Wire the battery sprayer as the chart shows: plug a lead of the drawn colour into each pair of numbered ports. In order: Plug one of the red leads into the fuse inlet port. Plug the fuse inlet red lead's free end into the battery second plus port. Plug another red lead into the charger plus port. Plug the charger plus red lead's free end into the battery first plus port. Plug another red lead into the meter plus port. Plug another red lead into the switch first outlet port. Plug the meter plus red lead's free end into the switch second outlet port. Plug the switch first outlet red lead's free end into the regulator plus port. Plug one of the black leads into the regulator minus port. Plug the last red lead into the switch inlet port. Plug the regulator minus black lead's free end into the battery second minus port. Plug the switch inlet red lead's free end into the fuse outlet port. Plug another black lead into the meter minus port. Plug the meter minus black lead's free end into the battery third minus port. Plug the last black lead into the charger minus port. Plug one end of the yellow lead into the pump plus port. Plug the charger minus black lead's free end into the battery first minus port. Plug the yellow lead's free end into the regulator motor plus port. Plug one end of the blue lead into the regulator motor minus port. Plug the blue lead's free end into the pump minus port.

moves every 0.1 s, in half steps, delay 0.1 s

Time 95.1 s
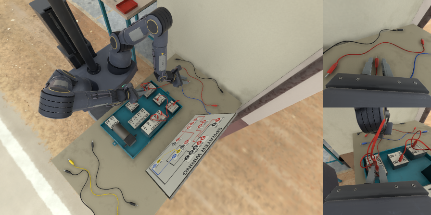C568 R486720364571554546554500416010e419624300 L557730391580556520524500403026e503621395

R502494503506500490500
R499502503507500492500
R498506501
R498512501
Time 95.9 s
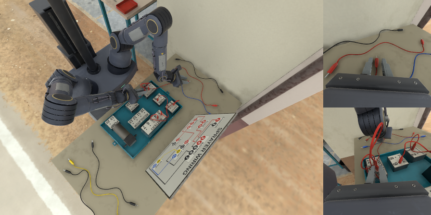C568 R486719364575546548554499416010e420629296 L556730391580556520524500403026e504621395

R498506501499500503500
R498498501
R498496501495500507500
R497496499492500514500
R496498500489500518500
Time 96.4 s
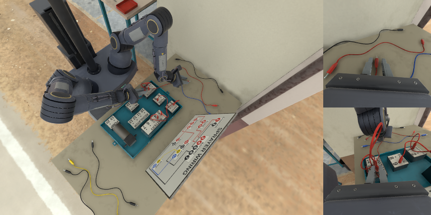C568 R486719364572552546554500416010e419625299 L557730391580556520524500403026e503621395

R497500502489500518500
R498504501493500511500
R498508501
R497510499
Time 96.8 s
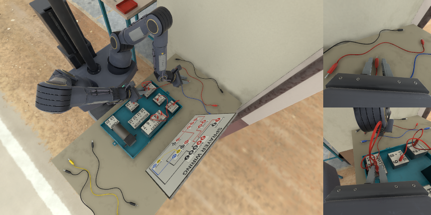C568 R486720364567560544554500416010e418621304 L557730391580556520524500403026e503621395

R497512499
hold
hold
hold
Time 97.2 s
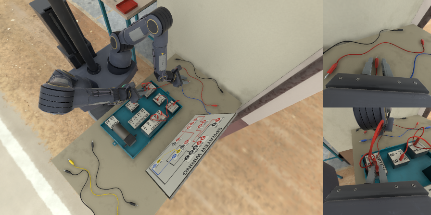C568 R486721364567560544554500416010e420622303 L557730391580556520524500403026e503621395

R497510499501500497500 L503506501501500497500
R497520499502500495500 L504514500
R497526499502500496500 L503516501
R497526499 L501512502
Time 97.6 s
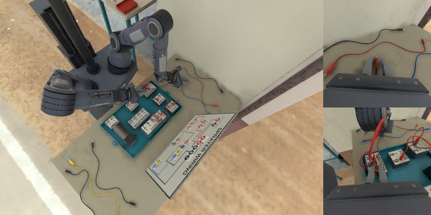C568 R486723364569556545555499416010e422625301 L557732391581555520524500403026e505623393

R496522500 L498506501
hold
hold
L500498500500500500474
hold
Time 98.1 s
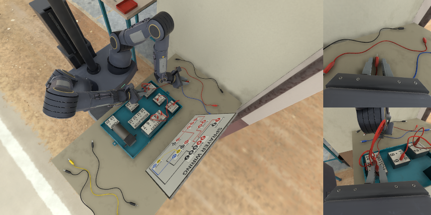C568 R486723364570555545555499416010e422625301 L557733391581555520524500403026e506624392

hold
hold
hold
hold
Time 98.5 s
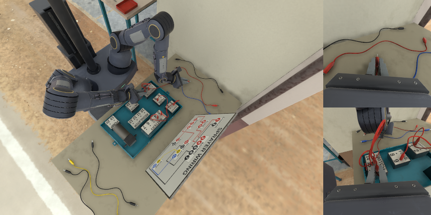C568 R486723364570555545555499416010e422625301 L557733391581555520524500403010e506624392

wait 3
R496512500
R496502500
R496500500
hold
hold
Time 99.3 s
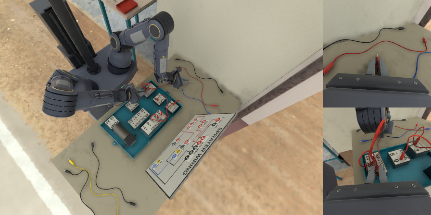C568 R486723364569557545554500416010e421625301 L558733391581555520524500403010e505624393

R495500498500500500510
R495500498500500500507 L498500501
hold
hold
hold
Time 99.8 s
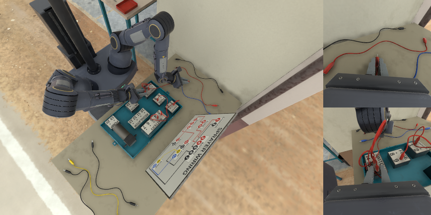C568 R486723363569557545554500416020e421624301 L558733391581555520524500403010e506624392

hold
R495490498 L496492500
R488476495 L493482499
R482460492499504503500 L490468499499498503500
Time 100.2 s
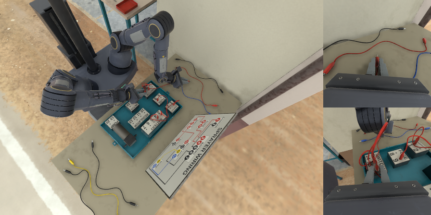C568 R485721363569557545554500416017e418623301 L557732391581555520524500403010e505622393

R479448487497510506500 L489456497498496508500
R478446485493518511500 L488444495497492515500
R478448485489524518500 L484434493494492522500
R479450484488528520500 L483428491492490523500
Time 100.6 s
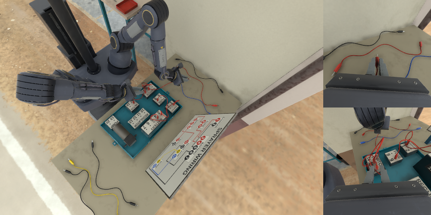C568 R481710360568565533544500410017e404608313 L555721390574564522529500404010e496611404

R480456481491528521500 L484430488492490523500
R481462479495526519509 L485434486492492523500
R483464473494524517500 L483436487491492521500
R483470473495522516500 L482440489493492520500
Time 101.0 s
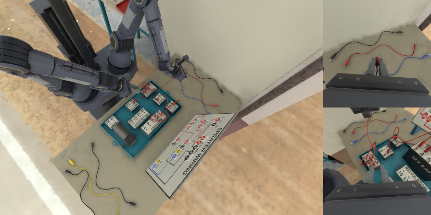C568 R477702355563576517526500403017e390598332 L551706387561576522535499406010e487604419

R482474469496524518500 L479440484493492520500
R479478459496528521500 L470438476492492523500
R477482451495530524500 L457446465489490525500
R475490448497530523500 L448460456489490525500
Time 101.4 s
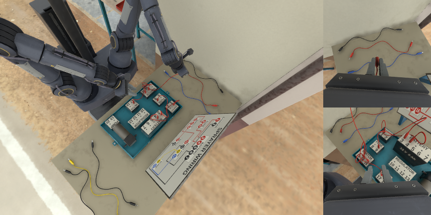C568 R473697347553585504507501400026e382596343 L545694382546586520541499409010e483602426

R475496448499530523500 L442474450489490525500
R473496449499530523500 L439484449489490525500
R474496450501530522500 L439490449489490525500
R474496450502530524500 L437494449487490526500
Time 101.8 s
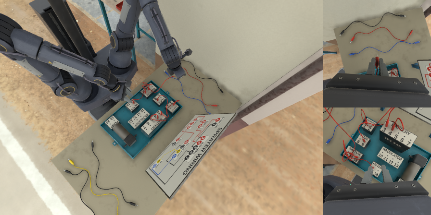C568 R468696336538592495485500401026e382596346 L533690371529595515547500412010e483602425

R474498450504530523500 L438496448486490524500
R471498449506530522500 L438498448486490524500
R471498449507530521500 L436500447486490524500
R474498450508530523500 L437500446485490522500
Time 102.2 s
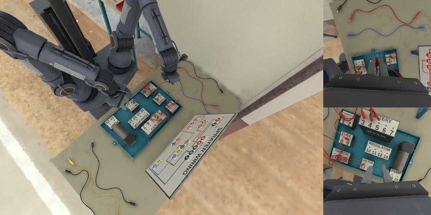C568 R462696325521598492464500407026e386596346 L520690360511599507554500416010e484602422

R474500450508530523500 L438500448483490523500
R474500450510530522500 L438502448483490523500
R473500449511530519500 L437502446483490523500
R474500450513528518500 L438502448482490521500
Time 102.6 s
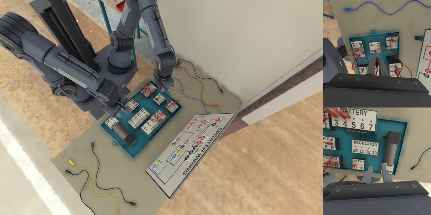C568 R457696314504600497444500417026e394597345 L508690348494600496560500420010e486603419

R474498450514528517500 L439502449482490521500
R474498450514530517500 L439504449482490521500
R474500450514530517500 L438510448482490521500
R474502450516530516500 L439518449481490520500
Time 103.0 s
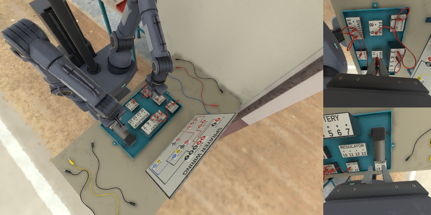C568 R452696303491599509428500431026e403599341 L495692337480596482566500424010e487604417

R475508452518528515500 L450536460481490520500
R474518455520530514500e557528463 L465554471481490520500
R481530462519530512500 L480566486481490520500
R482540469519530512500 L490572494480490518500
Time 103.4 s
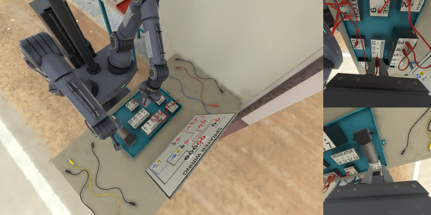C568 R447699294485596525414500449026e415605333 L487702330468589468571500430010e492607413

R484544472519528510500 L497566499485492513500
R485546474521528509500 L499556503492496507500
R487542477517524506500 L499544503497498502500
R487534482512516505500 L499532503
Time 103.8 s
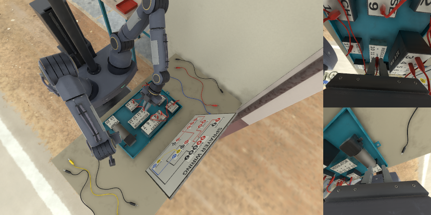C568 R445709288485590542406500467026e424613322 L487715330464584460574500432010e500613411

R491520489505510502500 L499518503
hold
R498500501 L498500501
hold
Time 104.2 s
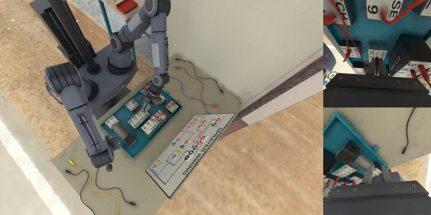C568 R444712286486588545404500471026e425615319 L487717330464584460574500433010e501614410

hold
hold
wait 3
R487502498505500502500 L498498501498500504500
R473508497510500501500 L498500501496500505500
